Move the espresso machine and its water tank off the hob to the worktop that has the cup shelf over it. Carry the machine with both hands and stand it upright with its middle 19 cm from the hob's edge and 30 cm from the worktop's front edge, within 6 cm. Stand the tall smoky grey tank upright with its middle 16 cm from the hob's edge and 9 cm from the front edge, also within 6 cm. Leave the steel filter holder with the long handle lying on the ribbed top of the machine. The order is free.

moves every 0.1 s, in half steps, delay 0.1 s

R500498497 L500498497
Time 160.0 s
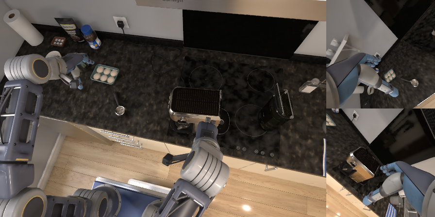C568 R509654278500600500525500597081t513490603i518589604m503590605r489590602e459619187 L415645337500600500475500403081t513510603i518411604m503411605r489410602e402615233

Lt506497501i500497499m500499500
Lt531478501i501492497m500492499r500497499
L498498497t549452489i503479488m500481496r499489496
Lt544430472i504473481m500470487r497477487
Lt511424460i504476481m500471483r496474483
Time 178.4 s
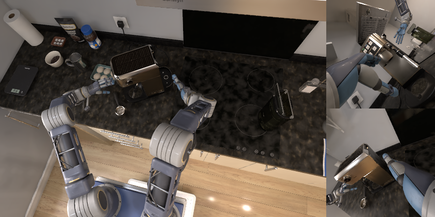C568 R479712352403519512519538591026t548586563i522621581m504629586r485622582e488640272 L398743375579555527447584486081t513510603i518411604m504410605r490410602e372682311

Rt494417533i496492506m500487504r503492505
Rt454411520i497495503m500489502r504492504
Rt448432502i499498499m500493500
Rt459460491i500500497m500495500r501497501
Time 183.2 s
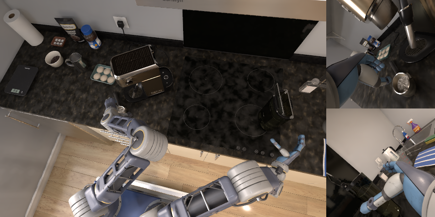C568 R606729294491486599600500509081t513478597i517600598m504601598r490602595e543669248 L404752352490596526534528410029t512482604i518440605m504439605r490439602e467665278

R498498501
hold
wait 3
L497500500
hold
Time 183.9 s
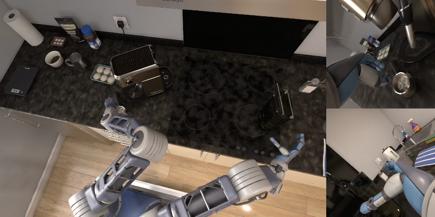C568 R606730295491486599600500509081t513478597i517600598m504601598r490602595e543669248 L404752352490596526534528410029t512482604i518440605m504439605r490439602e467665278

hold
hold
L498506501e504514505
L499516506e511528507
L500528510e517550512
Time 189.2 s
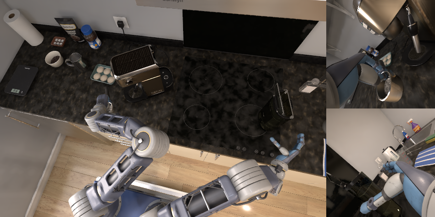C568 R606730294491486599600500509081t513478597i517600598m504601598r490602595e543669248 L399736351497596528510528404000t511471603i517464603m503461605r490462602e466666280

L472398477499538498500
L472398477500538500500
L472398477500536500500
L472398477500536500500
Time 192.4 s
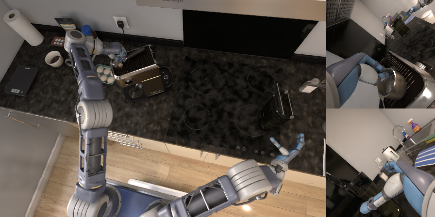C568 R606730294491486599600500509081t513478597i517600598m504601598r490602595e543670248 L432692384527596505405527484000t514471603i518462604m504464603r490462602e420659304

Lt500503500i500498501m500497500r500496500
Lt500505500i499496501m500495500r500494500
L498502497t499516500i500476501m500477502r499481500
Lt499517500i499475498m500481501r500483501
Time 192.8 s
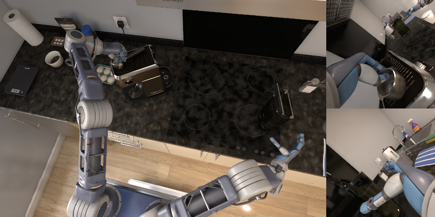C568 R606730295491486599600500509081t513478597i517600598m504601598r490602595e543670248 L432692384527596505405527484001t514474603i518460605m503461603r490459602e420659304

Lt499518501i499480499m501485501r500488500
Lt499516501i500494499m501494500r500492500
Lt499514501i500501501
hold
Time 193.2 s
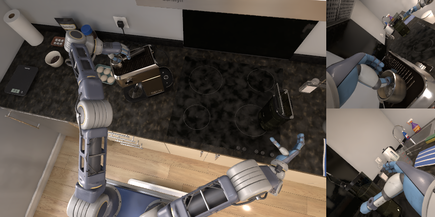C568 R606730294491486599600500509081t513478597i517600598m504601598r490602595e543669248 L432691384527596505405528484033t513484603i517437605m503441605r490443603e420659304

Lt499512500
hold
Lt499510501
hold
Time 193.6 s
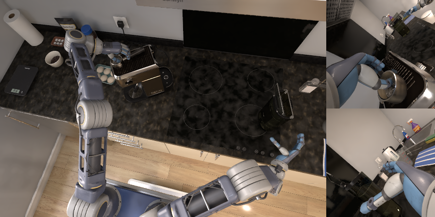C568 R606730294491486599600500509081t513478597i517600598m504601598r490602595e543670248 L432691384527596505405527484036t513488603i517440605m504440605r489439603e420659304

hold
Lt500508501
hold
Lt500507500
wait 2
Lt499507500
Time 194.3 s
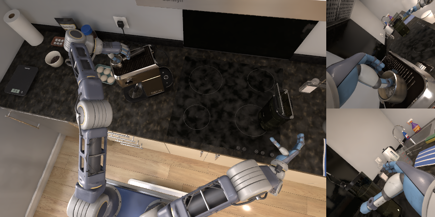C568 R606730294491486599600500509081t513478597i517600598m504601598r490602595e543670248 L432691384527596505405527484035t513488604i517440605m504440605r489439603e420659304

hold
Lt499506500
hold
hold
hold
Lt499506501
hold
hold
Lt499505500
hold
hold
hold
hold
hold
hold
hold
hold
Lt499505500
hold
Lt499504500
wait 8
L499502498
L499472498
L499442498
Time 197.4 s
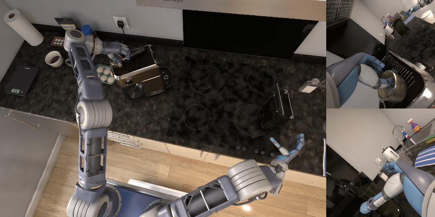C568 R606730295491486599600500509081t513478597i517600598m504601598r490602595e543670248 L432691384527596504405527484036t512488604i517440605m504440605r489439603e420659304

L498442497t500497500
L498466497t501492500
Lt501491500
L499494498
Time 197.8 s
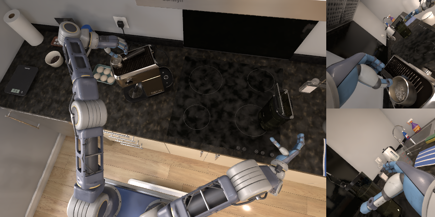C568 R606730294491486599600500509081t513478597i517600598m504601598r490602595e543669248 L432681384527596505405527484034t512486605i517440605m504440605r489439603e416657304

hold
hold
R498498507 L490498487e509498498
R496498518t500502502i500497502m500497503r500496502 L479494476e511486489
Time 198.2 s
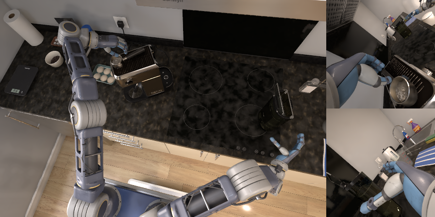C568 R606730295491486599600500509081t513478597i517600598m504601598r490602595e543669248 L432681384527596505405527484029t513482605i517440605m504440605r489439603e416657304

R497498535t500505502i500497501m500499500 L465488461e504464476
R495498549t500517506i500490504m500495501 L451486447e493446462
R494498563t500504501i500499501m500499500 L437484432e481434449
R494498571t500512504i500493503m500495502 L428482424e466430443
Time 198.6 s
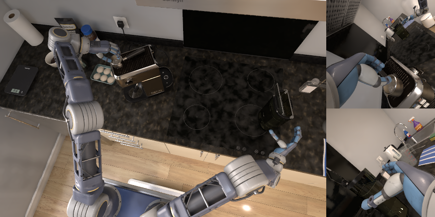C568 R605730302491486599600500509081t513483600i517596600m504599599r490598597e541670252 L425679376527596505405528484029t513482605i517440605m504440605r489439603e417649298

R494498571t501523504i500487504m500492503 L427480423e463436443
R495498562t500495498i500501499m500502500 L428480424e461446447
R497498548t500487496i500508497m500503500 L438482434e468460456
R497498535t500481494 L451486447
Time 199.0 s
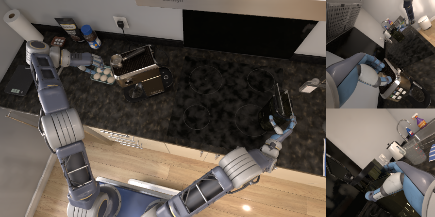C568 R604730318491486599600500509081t513496604i517589602m504595601r490598597e538672258 L408675358527596505405528484029t513482605i517440605m504440605r489439603e409635286

R497498522 L467492465
R497498512 L480494478
hold
R498498501
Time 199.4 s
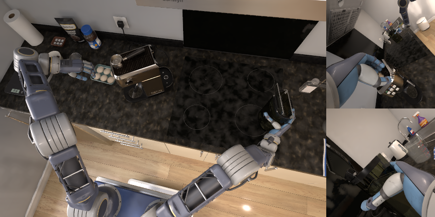C568 R604730323491486599600500509081t513482599i517597600m504597601r490598597e537673260 L402674352527596505405528484029t513482605i517440605m504440605r489439603e406631280

R499498498 L499498498
hold
hold
hold
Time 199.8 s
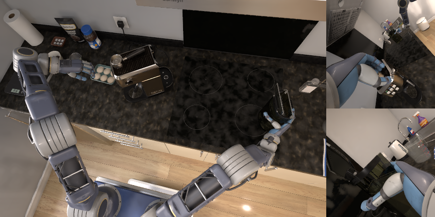C568 R604730323491486599600500509081t513482599i517597600m504597601r490598597e537673260 L402673352527596505405527484029t513482605i517440605m504440605r489439603e406631280

Rt500504503i500495503m500495503r500496503
hold
Rt500504502i500494503m500495503r500496503
Rt500506503i500494503m500495502r500495503
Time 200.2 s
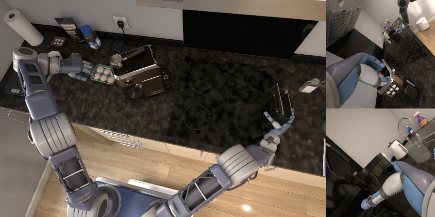C568 R604730323491486599600500509081t513484601i517593602m504593603r490595600e537673260 L402673352527596505405527484029t513482605i517440605m504440605r489439603e406631280

Rt500507503i500499501m500495502r500494502
Rm500495501r500494501
Rt500505502i500501499m500496501r500494500
Rm500495500r499495500
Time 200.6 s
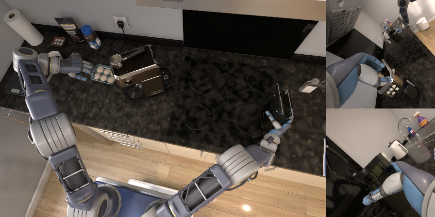C568 R604730323491486599600500509081t513491604i517592603m504588605r490588602e537673260 L402673352527596505405527484029t513482605i517440605m504440605r489439603e406631280

Rt500505501m500495500r499494500
Rr500494500
Rt500505500m500495500r500494500
Rt500504500m500495500r500494500
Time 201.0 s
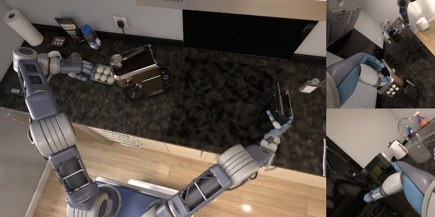C568 R604730323491486599600500509077t513496605i517589604m504583605r489581602e537673260 L402673352527596505405527484029t513482605i517440605m504440605r489439603e406631280

Rm500495500r500494500
Rt500503500m500495500r500494500
Rt500503500m500495500r500499500
Rt500503500m500495500
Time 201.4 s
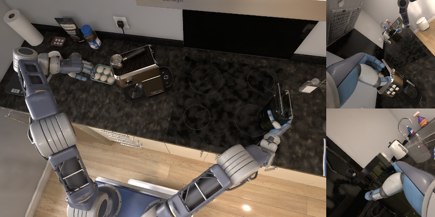C568 R604730323491486599600500509070t513500605i517589604m504577605r489576602e537673260 L402673352527596505405527484029t513482605i517440605m504440605r489439603e406631280

Rt499499500i500501500m499500500r500501500
Rt500516500i500490503m500495500r500500501
Rt501534496i500480504m500490499r500498500
Rt503546489i500472503m500485498r500494500
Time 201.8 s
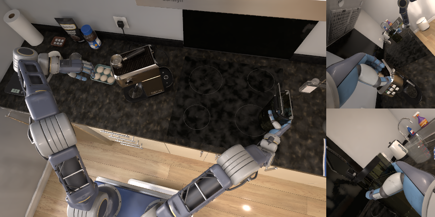C568 R604730323491486599600500509065t513504605i517585606m504577605r489577602e537673260 L402673352527596505405527484029t513482605i517440605m504440605r489439603e406631280

Ri500481501m500483497r501491500
Rt503545488m500482497r501491500
hold
Rr500491500
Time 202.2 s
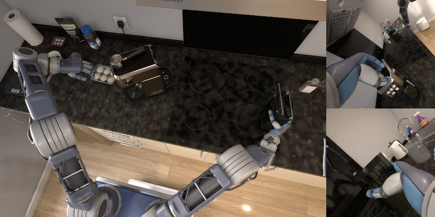C568 R604730323491486599600500509059t513505605i517577607m504577605r490576602e537673260 L402673352527596505405527484029t513482605i517440605m504440605r489439603e406631280

hold
R500494500
R500486500
R500476500
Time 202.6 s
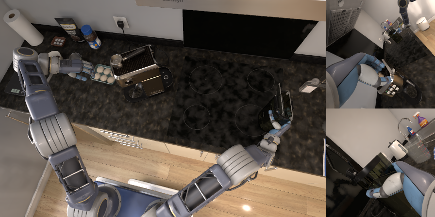C568 R604730323491486599600500509059t513505605i517577607m503577605r489576602e537673260 L402673352527596505405527484029t513482605i517440605m504440605r489439603e406631280

R500462500
R502454499
R500456500
R497470500
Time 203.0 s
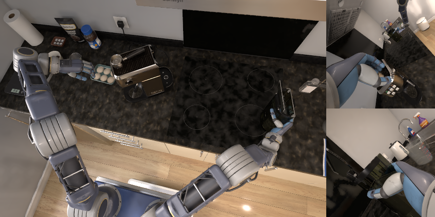C568 R604724323491487599600501509059t510505605i516577607m502577605r488577602e536669259 L402673352527596505405527484029t513482605i517440605m504440605r489439603e406631280

hold
R499490498t507544488i500486501
hold
hold
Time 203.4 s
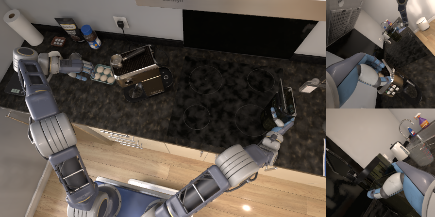C568 R604722323491487599600501509059t510505605i516577607m502577605r488577602e535667259 L402673352527596505405527484029t513482605i517440605m504440605r489439603e406631280

hold
R492492499502498499500
R479494499502496499500
R463494501502492499500
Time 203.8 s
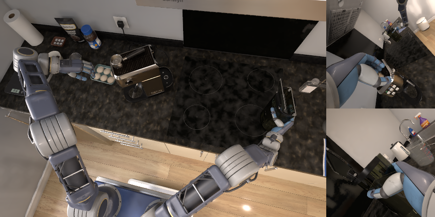C568 R603722323490486599599500510059t511505605i516577607m502577605r488577602e535667259 L402673352527596505405527484029t513482605i517440605m504440605r489439603e406631280

R450494504502490499500
R432494505502486499500
R420494504500484500500
R405494505501482502500
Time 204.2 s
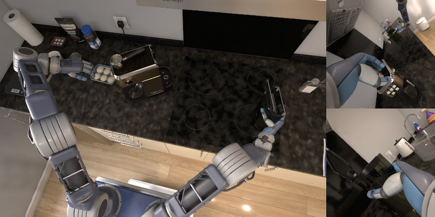C568 R591722324482486597598500518059t511505605i516577607m502577605r488576602e533664260 L402673352527596505405527484029t513482605i517440605m504440605r489439603e406631280

R397494507503480500500
R394496507502478499500t508544488i500486501m502482498e472484519
R394494507502478499500e472484519
R394494507500478500500
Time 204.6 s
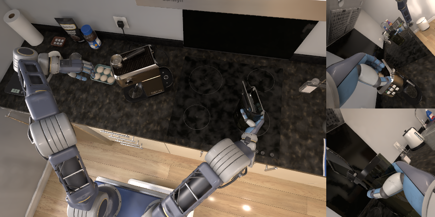C568 R568722325468486594595500533059t511505605i516577607m502577605r488576602e527658262 L402673352527596505405527484029t513482605i517440605m504440605r489439603e406631280

R395494508500478500500
R395496508502478499500
R394496507502478499500
R394494507502478499500
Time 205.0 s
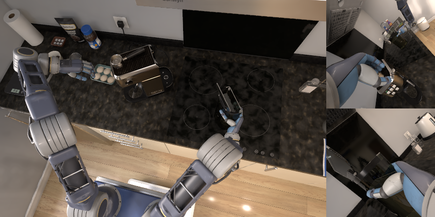C568 R545722327453486587588500547059t512505605i516577607m502577605r488576602e521655265 L402673352527596505405527484029t513482605i517440605m504440605r489439603e406631280

R392494508503478500500
R394496507501478502500
R394496507500478500500
R395496508502478499500t505544488i501487501r501491500
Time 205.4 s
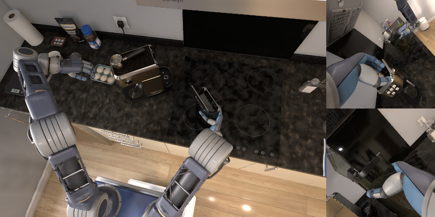C568 R521722329440486579579500561059t512505605i516577607m502577605r488576602e515653269 L402673352527596505405527484029t513482605i517440605m504440605r489439603e406631280

R395494508502478499500
R394496507500478500500
R394496507501478502500
R392496508501478502500
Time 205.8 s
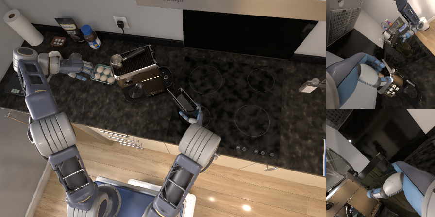C568 R501722330429487569570500571059t512505605i516577607m502577605r488576602e508652273 L402673352527596505405527484029t513482605i517440605m504440605r489439603e406631280

R394494507500478500500
R394494507502478499500
R395496508503480500500
R395498508501480502500
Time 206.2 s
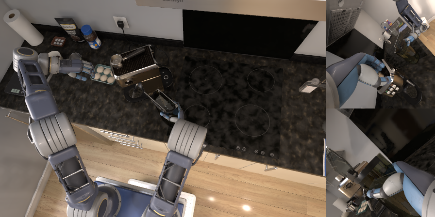C568 R477723332419487557557500582059t512505605i516577607m502577605r488576602e499651278 L402673352527596505405527484029t513482605i517440605m504440605r489439603e406631280

R397498507500480500500
R404500507500482500500
R412504505500484500500
R425508505500488500500
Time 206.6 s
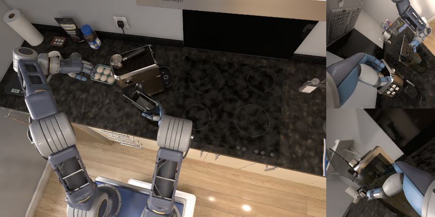C568 R452724333411486543544500590059t512505605i516577607m502577605r488576602e490653283 L402673352527596505405527484029t513482605i517440605m504440605r489439603e406631280

R440512504503492500500
R456514502503494500500
R470514501
R482510499
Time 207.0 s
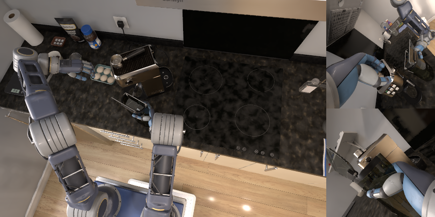C568 R440728334408486538538500592059t512505605i516577607m502577605r488576602e484657287 L402674352527596505405527484029t513482605i517440605m504440605r489439603e406631280

R490508497
R496504498
R499502498
hold
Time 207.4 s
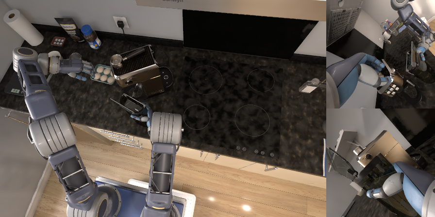C568 R439730334408486538538499592059t512505605i516577607m502577605r489576602e482660289 L402673352527596505405527484029t513482605i517440605m504440605r489439603e406631280

hold
hold
R500500497497500500500t502524498i500494501m501491500r500495500
Rt499500500i499500500m500499500r500500501
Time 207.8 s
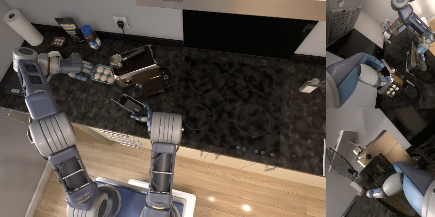C568 R439730334408486538538499592059t513505605i517577607m503577605r489576602e482660289 L402674352527596505405527484029t513482605i517440605m504440605r489439603e406631280

R499500498t500498500i500502500m500502500r500502500
Rt500497500i500504499m500504500r500504500
Rt501490499i501513495m500511500r500512499
Rt501478493i501529483m500520494r501517496
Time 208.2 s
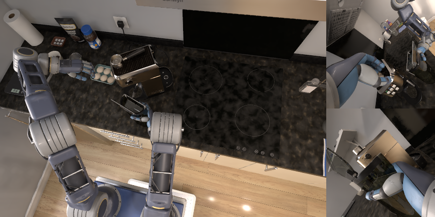C568 R439731334408486538538500592067t512500605i517580607m503579605r489579602e482660289 L402674352527596505405527484029t513482605i517440605m504440605r489439603e406631280

Rt500470485i501532478m500530485r501528487
Rt499476484i501521484
Rt500487489i500508493m501513491
Ri500501500m501504496r500507495
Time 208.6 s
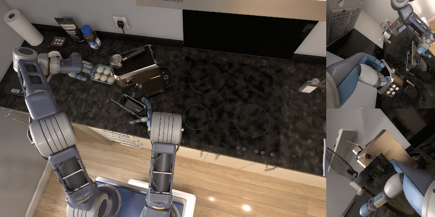C568 R439731334408487538538500592081t512475595i518609589m503606594r490604593e482660289 L402674352527596505405527484029t513482605i517440605m504440605r489439603e406631280

Ri500499502
hold
R502498496
R508496494
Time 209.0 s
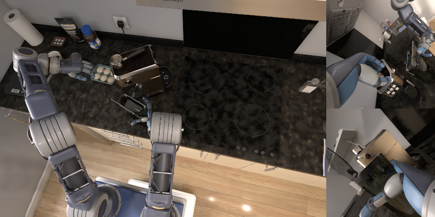C568 R439731334408487538538500592081t513469589i518610590m504610590r490611588e482660289 L402674352527596505405527484029t513482605i517440605m504440605r489439603e406631280

R518494491
R529494485
R541490478
R555488473
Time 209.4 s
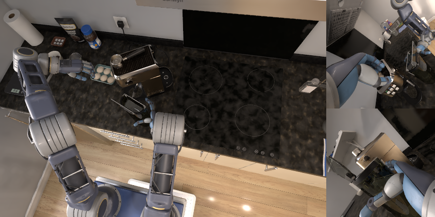C568 R443730332408487538538500592081t513469589i518610590m504610590r490611588e484659288 L402674352527596505405528484029t513482605i517440605m504440605r489439603e406631280

R567486468
R576484464
R573482463e534484476
R567484468
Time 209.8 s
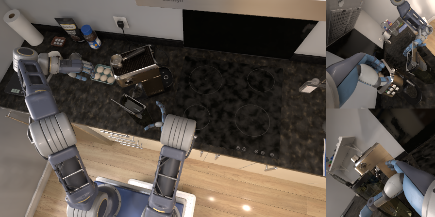C568 R458727325409487538538500592081t513469589i518610590m504610590r490611588e492656284 L402673352527596505405528484029t513482605i517440605m504440605r489439603e406631280

R553486474
R540490479
R523494487e526498488
R511496494
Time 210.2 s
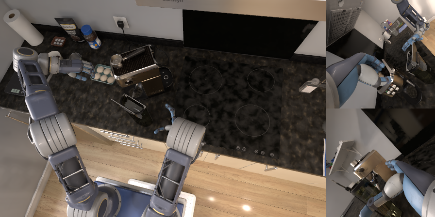C568 R469725321409487538538500592081t513469589i518610590m504610590r490611588e498654280 L402673352527596505405527484029t513482605i517440605m504440605r489439603e406631280

hold
hold
hold
hold
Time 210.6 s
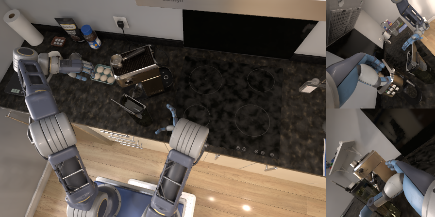C568 R470725320408487538538500592081t513469589i518610590m504610590r490611588e501653279 L402674352527596505405527484029t513482605i517440605m504440605r489439603e406631280

hold
hold
hold
hold
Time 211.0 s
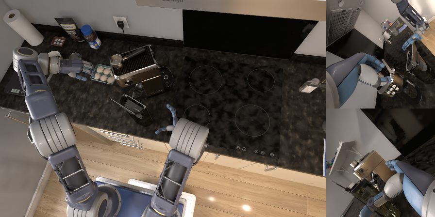C568 R470725320408487538538500592081t513469589i518610590m504610590r490611588e500653279 L402673352527596505405527484029t513482605i517440605m504440605r489439603e406631280

hold
hold
hold
hold
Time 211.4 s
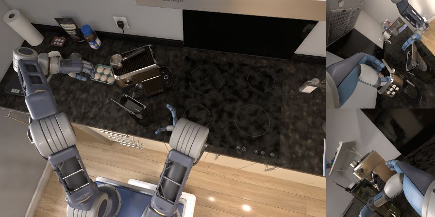C568 R470725320408487538538500592081t513469589i518610590m504610590r490611588e500653279 L402673352527596505405527484029t513482605i517440605m504440605r489439603e406631280

hold
hold
hold
hold
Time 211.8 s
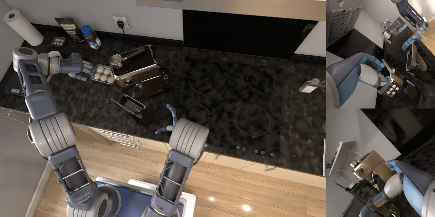C568 R470725320408487538538500592081t513469589i518610590m504610590r490611588e500653279 L402673352527596505405527484029t513482605i517440605m504440605r489439603e406631280

done
